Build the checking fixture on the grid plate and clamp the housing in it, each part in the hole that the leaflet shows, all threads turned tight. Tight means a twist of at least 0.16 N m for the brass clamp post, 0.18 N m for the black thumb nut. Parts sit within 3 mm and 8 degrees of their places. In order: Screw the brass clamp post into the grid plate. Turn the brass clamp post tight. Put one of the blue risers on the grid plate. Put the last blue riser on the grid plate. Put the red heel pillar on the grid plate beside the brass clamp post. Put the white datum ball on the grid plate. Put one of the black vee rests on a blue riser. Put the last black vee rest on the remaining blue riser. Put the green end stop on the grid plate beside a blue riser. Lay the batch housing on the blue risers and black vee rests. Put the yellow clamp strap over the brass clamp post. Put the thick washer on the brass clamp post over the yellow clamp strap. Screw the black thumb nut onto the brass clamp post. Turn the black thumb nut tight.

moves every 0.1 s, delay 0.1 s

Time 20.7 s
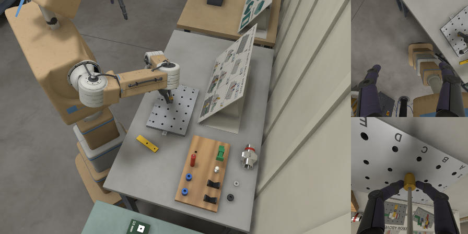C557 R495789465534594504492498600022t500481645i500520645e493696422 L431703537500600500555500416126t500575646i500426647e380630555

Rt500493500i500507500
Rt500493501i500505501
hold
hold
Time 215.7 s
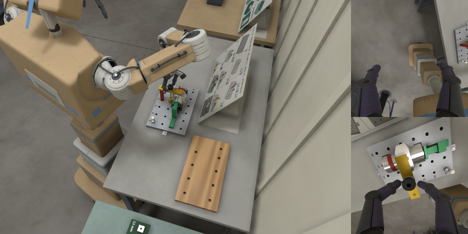C557 R495763465500600500449500414036t500473646i500526647e519662427 L402703535500600500581500441126t500575646i500426647e348629534

R499498499500439500500
R500498499500438499500
R499499499500439500500e499500502
R499499499500438500500e501505500
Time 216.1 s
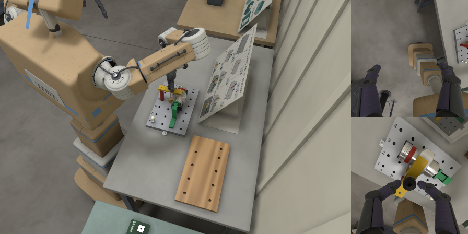C557 R495763465500600500535500406036t500473646i500526647e518661428 L402703535500600500581500441126t500575646i500426647e348629534

R499498499500440500500
R499498499500440500500t500505500i500495500
R499499499500439500500e500502501
R499499499500443500500t500505500i500495500
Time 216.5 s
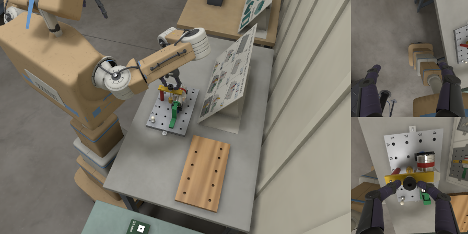C557 R495763465500600500595500469034t500474646i500525647e518661428 L402702535500600500581500441126t500575646i500426647e348629534

R499499499500464500500i500499500
R499499499500486500500t500508497i500487495
Rt500516493i500475489
Rt500520491i500469486
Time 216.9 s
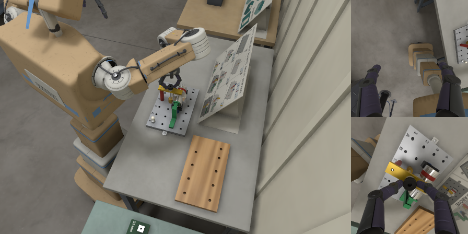C557 R495763465500600500597500524026t500479646i500522647e518661428 L402703535500600500581500441126t500575646i500426647e348629534

R499498499500505500500i500471487
R499498499500525500500t500519492i500471487
R499498499501548500500
R499498499501558500500
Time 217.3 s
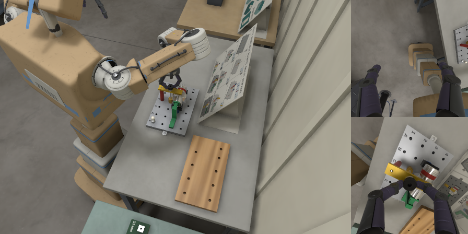C557 R495763465500600499600500509023t500481645i500520646e519662428 L402703535500600500581500441126t500575646i500426647e348629534

R499498499500562500500
R499498499500562500500e500505501
R499498499500561500500
R499498499500560500500
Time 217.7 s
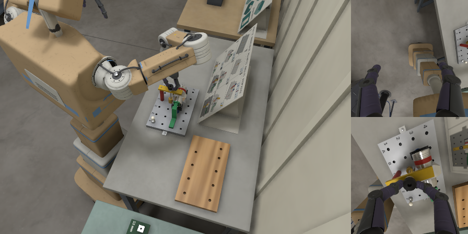C557 R495763465500600500570500429023t500480645i500520646e520665426 L402702535500600500581500441126t500575646i500426647e348629534

R499498499500560500500
R499498499500561500500i500472488
R499498498500562500500e500504500
R499498498500562500500
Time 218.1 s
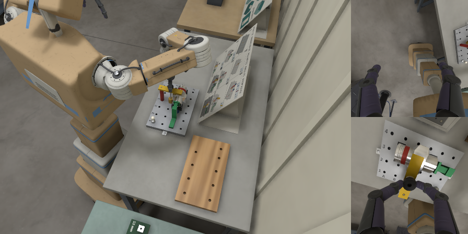C557 R495763465500600500490500401023t500480645i500520646e521668425 L402703535500600500581500441126t500575646i500426647e348629534

R499498499500561500500
R499498499500562500500t500518492i500474488
R499498498500560500500t500518493e499503502
R499498498499561500500i500474489e498496504
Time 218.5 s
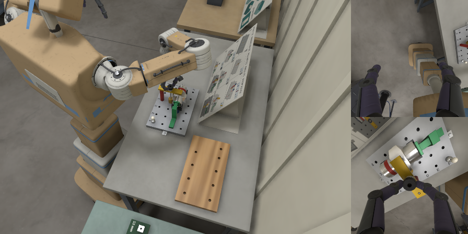C557 R495763465500600501415500448023t500480645i500520646e521670425 L402702535500600500581500441126t500575646i500426647e348630534

R498498499499562500500
R498498499500561500500e499501502
R499498498501561500500
R499498498500561500500t500517493i500476490e498497503
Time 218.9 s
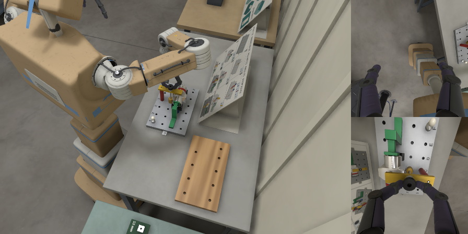C557 R495763465500600500406500534023t500480646i500519646e521670425 L402703535500600500581500441126t500575646i500426647e348629534

R499499499500562500500
R498499499500562500500i500476490e499501502
R498498499500562500500t500512495i500482493
R499498499500561500500t500504499i500494498e499496502
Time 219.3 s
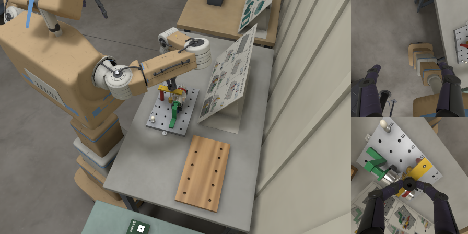C557 R495763465500600500468500595023t500480645i500520646e521670425 L402703535500600500581500441126t500575646i500426647e348629534

R499499499500554500500t500499500i500501500
R498498499500511500500t500497500i500503500
R498498499500467500500t500495500i500504500
R499499499500443500500e498493503
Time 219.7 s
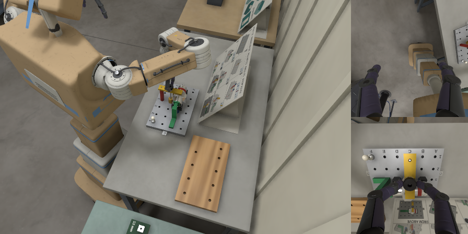C557 R495763465500600499528501596028t500478646i500522647e521670426 L402703535500600500581500441126t500575646i500426647e348629534

R500499499500440500500t500498500
R499498499500439500500t500499500i500501500
R499498500500439500500i500501500
R499499499500439500500t500499500
